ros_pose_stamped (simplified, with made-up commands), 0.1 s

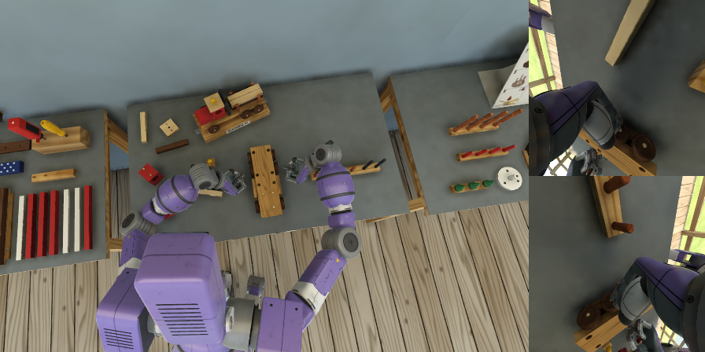R 581 -154 60, 24 83 -50, -67 -22 -70, 0, tips 21 44 80, 18 48 125, 6 44 74, -10 40 66. L 528 7 48, 69 -52 -50, 67 22 70, 0, tips 21 -44 80, 17 -48 125, 6 -44 75, -10 -40 66. Base. Camera 253 -126 1181, 24 4 -97, 15 -99 0
right_pose: {position: {x: 0.5813, y: -0.1544, z: 0.0598}, orientation: {x: -0.777, y: 0.380, z: 0.084, w: 0.494}}
right_gripper: {position: 0.0000}
right_thumb: {thumb_x: 0.0208, thumb_y: 0.0444, thumb_z: 0.0805}
right_index: {index_x: 0.0176, index_y: 0.0480, index_z: 0.1246}
right_middle: {middle_x: 0.0058, middle_y: 0.0435, middle_z: 0.0744}
right_ring: {ring_x: -0.0101, ring_y: 0.0401, ring_z: 0.0657}
left_pose: {position: {x: 0.5283, y: 0.0066, z: 0.0477}, orientation: {x: 0.618, y: 0.607, z: 0.076, w: 0.494}}
left_gripper: {position: 0.0000}
left_thumb: {thumb_x: 0.0210, thumb_y: -0.0441, thumb_z: 0.0802}
left_index: {index_x: 0.0171, index_y: -0.0480, index_z: 0.1246}
left_middle: {middle_x: 0.0062, middle_y: -0.0437, middle_z: 0.0746}
left_ring: {ring_x: -0.0099, ring_y: -0.0402, ring_z: 0.0657}
base: {forward: 0.0000, left: 0.0000, turn_left: 0.000}

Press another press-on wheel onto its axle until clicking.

right_pose: {position: {x: 0.5796, y: -0.1457, z: 0.0493}, orientation: {x: -0.778, y: 0.380, z: 0.081, w: 0.494}}
right_thumb: {thumb_x: 0.0214, thumb_y: 0.0444, thumb_z: 0.0809}
right_index: {index_x: 0.0172, index_y: 0.0484, index_z: 0.1242}
right_middle: {middle_x: 0.0058, middle_y: 0.0435, middle_z: 0.0743}
left_pose: {position: {x: 0.5332, y: -0.0056, z: 0.0482}, orientation: {x: 0.617, y: 0.606, z: 0.077, w: 0.495}}
left_thumb: {thumb_x: 0.0212, thumb_y: -0.0438, thumb_z: 0.0798}
left_index: {index_x: 0.0166, index_y: -0.0487, index_z: 0.1246}
left_middle: {middle_x: 0.0062, middle_y: -0.0437, middle_z: 0.0745}
left_ring: {ring_x: -0.0099, ring_y: -0.0402, ring_z: 0.0656}
